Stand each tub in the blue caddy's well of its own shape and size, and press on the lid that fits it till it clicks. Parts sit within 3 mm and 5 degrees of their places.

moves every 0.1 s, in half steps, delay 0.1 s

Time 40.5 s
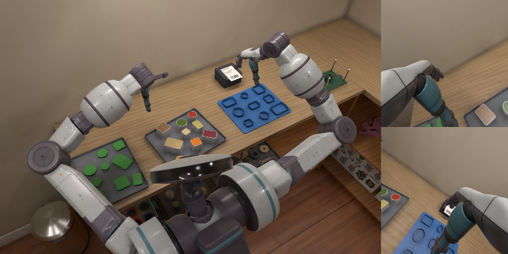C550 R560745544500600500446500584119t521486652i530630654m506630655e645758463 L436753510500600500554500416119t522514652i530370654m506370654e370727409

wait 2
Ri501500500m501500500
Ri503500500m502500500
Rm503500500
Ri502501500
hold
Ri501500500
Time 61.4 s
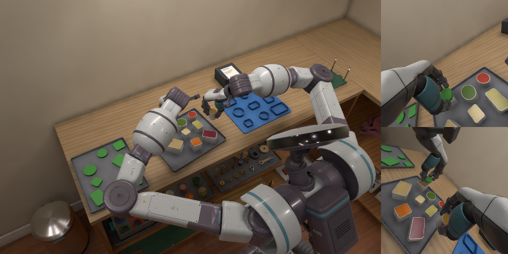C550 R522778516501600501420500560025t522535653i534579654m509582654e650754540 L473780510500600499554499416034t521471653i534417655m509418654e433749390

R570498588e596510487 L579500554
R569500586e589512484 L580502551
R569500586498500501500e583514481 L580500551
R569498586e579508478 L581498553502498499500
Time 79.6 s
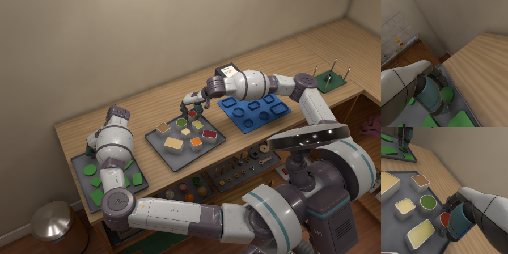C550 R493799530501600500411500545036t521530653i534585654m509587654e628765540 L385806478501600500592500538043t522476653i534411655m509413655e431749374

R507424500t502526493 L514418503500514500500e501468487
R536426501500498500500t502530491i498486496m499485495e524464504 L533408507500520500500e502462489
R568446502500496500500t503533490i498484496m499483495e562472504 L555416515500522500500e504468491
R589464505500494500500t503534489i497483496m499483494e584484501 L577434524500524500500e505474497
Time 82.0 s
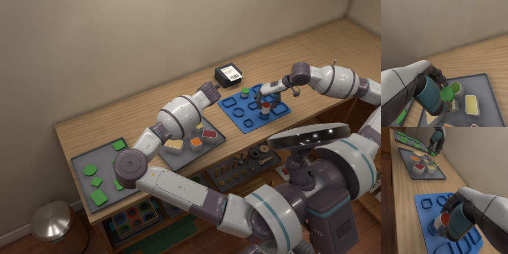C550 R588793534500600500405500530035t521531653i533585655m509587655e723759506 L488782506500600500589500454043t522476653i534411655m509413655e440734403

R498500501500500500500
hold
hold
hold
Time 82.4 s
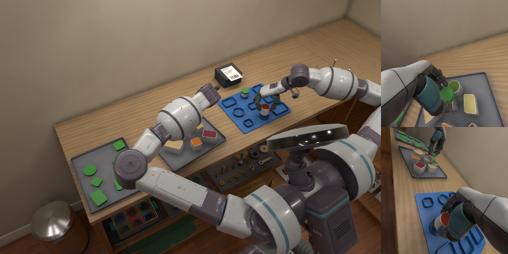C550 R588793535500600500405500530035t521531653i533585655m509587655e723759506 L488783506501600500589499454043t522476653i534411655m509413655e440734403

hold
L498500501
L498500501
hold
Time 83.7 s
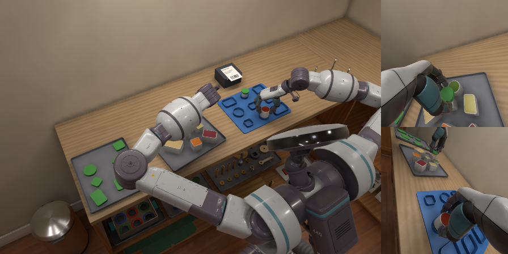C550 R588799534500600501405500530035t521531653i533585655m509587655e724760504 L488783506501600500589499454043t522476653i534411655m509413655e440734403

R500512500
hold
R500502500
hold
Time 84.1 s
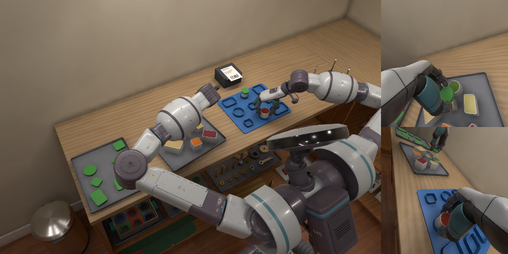C550 R588801534500600501405499530035t521531653i533585655m509587654e725760504 L488783506501600500589499454043t522476653i534411655m509413655e440734403

Rt502526493i499487497m500487496 L503500501500502500500
Rt500509498i499495499m500495499 L514502503500504500500
R500500500t500499500i500501500m500501500 L529502508500508500500
L553502516500514500500
Ri500501500m500501500 L576502523500518500500e523490547
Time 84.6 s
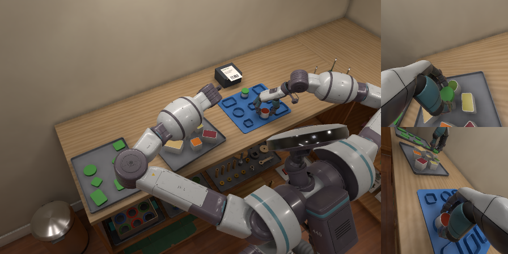C550 R588801534500600501405499530038t521528653i534587655m509588655e725760504 L492784507501600500587499450043t522476653i534411655m509413655e441734407

Rt500500499i500501500m500501500e500498500 L590502526500522500500
Rt500498500i500503500m500503500 L595500527500524500500
Rt500493500i500507500m500507500 L595498527500526500500
R500498500 L597506526500526500500
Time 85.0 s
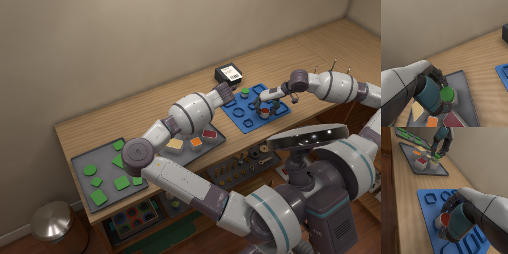C550 R588801534500600501405500530043t521527653i534589655m509591655e725760504 L512784513500600499577500436043t522476653i534411655m509413655e447732419

R500484500t500496500i500503500m500502500 L595504527502524499500
R500466500 L595504527502524499500e539498558
R500440500500504500500 L597502526502526499500e543490556
R504416502500508500500 L597500526501526497500
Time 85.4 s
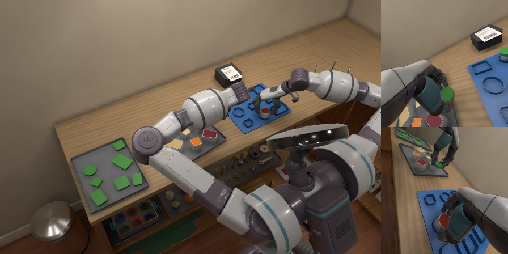C550 R588796534500600501405500530052t521522653i534594655m509594655e724759505 L532785519500600499564500423043t522476653i534411655m509413655e456731432

R510402505500512500500 L597500526501524497500
R520402509500516500500 L595504527500524500500e547502555
R537406514500520500500 L596504529500526500500e550498553
R555416519499520498500 L597504526502526499500e551500550
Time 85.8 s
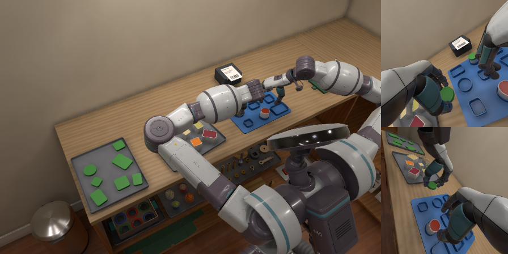C550 R591775535500600501408499540052t521522653i534594655m509594655e723756505 L553785524499600499548500412043t522476653i534411655m509413655e467731445

R573434525499518498500 L597500526502524499500e550504549
R586456531500518500500 L594500525502524499500e554504548
R595480534500520500500 L592506525501524497500e555508546
R598492535499520498500 L586504523501520497500e552506540
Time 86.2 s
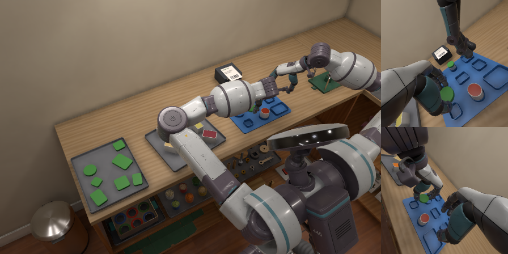C550 R608763541499600501415499552052t521522653i534594655m509594655e733753495 L574786530499600499531499405043t522476653i534411655m509413655e479731455

R597498533499518498500 L569506520502514499500e546508535
R591498532500516500500 L553504516502508499500e539504527
R578500529502512499500 L534506509e525502517
R562502522501508497500 L517510504
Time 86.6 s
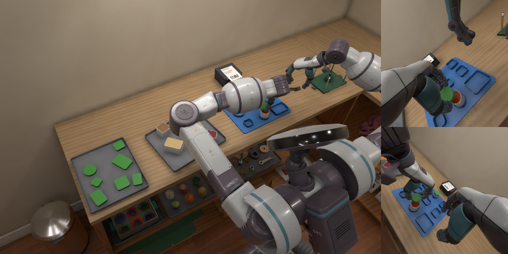C550 R628762548499600500422500563052t521522653i534594655m509594655e742753482 L588787534500600499523499403043t522476653i534411655m509413655e487732462

R534510512 L504514502
R510516505 L498512501
R501512502 L498508501
R500504500
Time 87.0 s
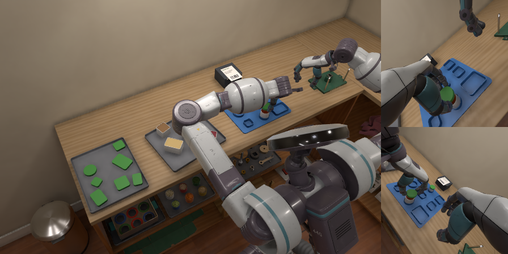C550 R634764551501600500424501565052t521522653i534594655m509594655e744753478 L589789534500600500523500403043t522476653i534411655m509413655e488733462

hold
hold
hold
L501510497500502500500
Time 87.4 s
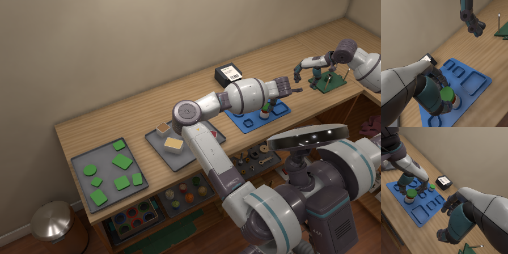C550 R635764551501600500424501565052t521522653i534594655m509594655e744753478 L589790534500600500523500403043t522476653i534411655m509413655e488733462

L500520496
L500526496
L499526498
L500522500
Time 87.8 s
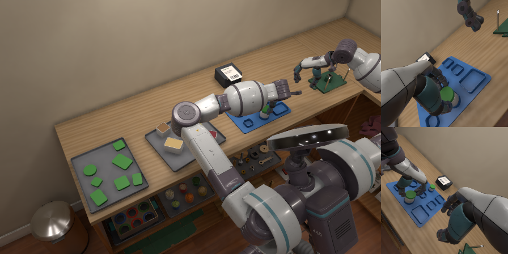C550 R634764551501600500424501565052t521522653i534594655m509594655e744753478 L589794534500600500522500402043t522476653i534411655m509413655e487737462

L502518499
L502516499t499492499
L500514500
L500510500e503496501
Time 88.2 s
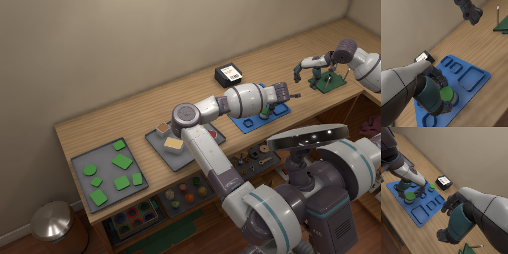C550 R634764551501600500424500565052t521522653i534594655m509594655e744753478 L589797534500600500522500402043t522476653i534411655m509413655e487738463

L500508500498500501500e503494501
hold
hold
L500508500t501485498i500506499m499508498
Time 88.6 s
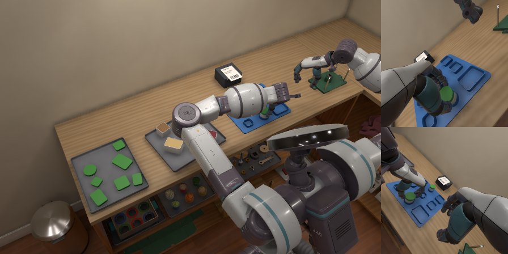C550 R634764551501600500424500565052t521522653i534594655m509594655e744753478 L589798534500600499522500402042t521475653i534412655m509413655e487737463

Lt502475495i499511498m499513496
L500512500t503467492i498515497m499517494
L500516500
L500518500
L500522500
L500524500
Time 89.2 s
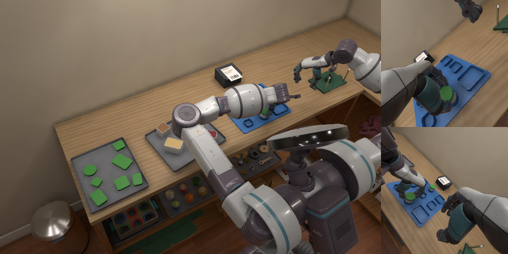C550 R634764550501600500424500565052t521522653i534594655m509594655e744753478 L589798534500600500522500402041t521474653i534412655m508414654e487738463

L500526500t503468491i498515496m500515495
hold
hold
hold
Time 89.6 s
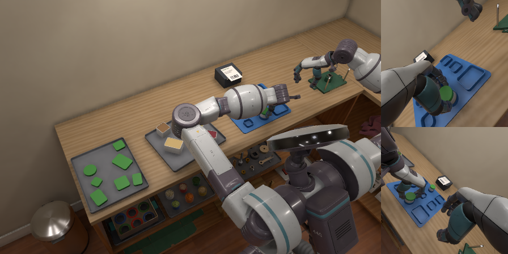C550 R634764550501600500424500565052t521522653i534594655m509594655e744753478 L589799534500600500522500402040t521475653i534413654m508414653e487739463

L500516500t501483497i499507499m500507499
L500510500t500500501i500500501m500501500
L502508499t500501500i500499500m500499500
L502504499
Lt500500499i500500499
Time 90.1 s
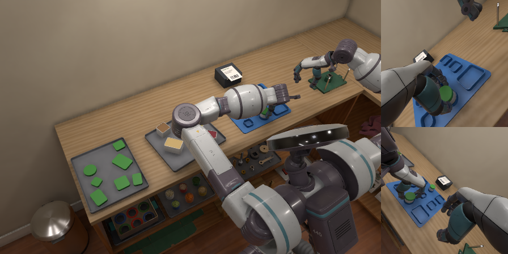C550 R634765551501600500424501565052t521522653i534594655m509594655e744753478 L589799534500600499522499402045t521477654i535411655m508412653e487739463

Li500499500m500499500
Lt500504500i500495500m500495500
Lt501505500i499492500m500493500
Lt501503500i499494500m500494501
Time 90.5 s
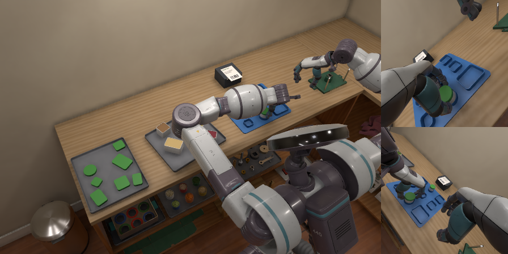C550 R634764551501600500424500565052t521522653i534594655m509594655e744753478 L589799534500600499522499402053t521480653i535406655m508407654e487739463

Lt501500500i499498500
R492500498t501497501i500503500m500503500 L500492500t500501500i500498500m501497501
R475500494t501495501i500505500m500505500 L500476500t500504500i500495500m501494500
R458502489t500496500 L491454496t500505500i500494500m500494500e494472490
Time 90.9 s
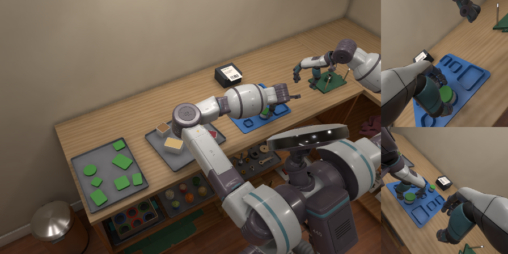C550 R632764550501600500424500565057t521519654i534596655m509597655e743753480 L589797534500600499522499402060t521482653i534402655m509402655e487738463

R444504486 L476432489500498500500i500496500e483458480
R430504483 L455430474e463458464
R419504481500502500500 L430450461500496500500e440474450
R409504480 L412468454500494500500e426488440
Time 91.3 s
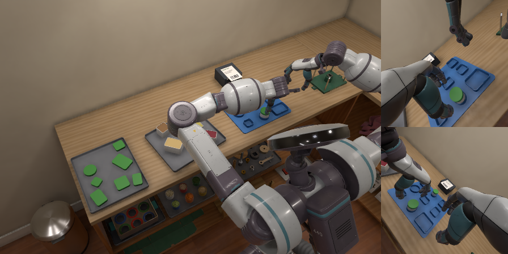C550 R618765547501600500424501565061t521517653i534598655m509599655e736754490 L580784529499600500524500403067t521486653i534398655m509398655e479730456

R406502479 L404482450e421496432
R407504476 L405494447498496501500e422504429
R408504478 L406500446498494501500e424508425
R409504480501502502500e430500568 L405500447e427506419
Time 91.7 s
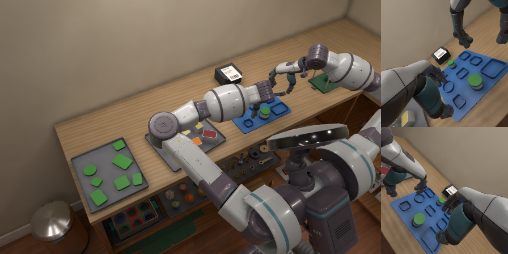C550 R598766542501600500425501566061t521517653i534598655m509599655e723755506 L560782517500600500527500404067t521486653i534398655m509398655e463731440

R409506480e428498565 L405500447497496499500e428508413
R408504478e422498564 L405500447497494499500e431510411
R408506478500502500500e417498563 L405500447498494501500e437512408
R408506478 L406500449500496500500e441514400
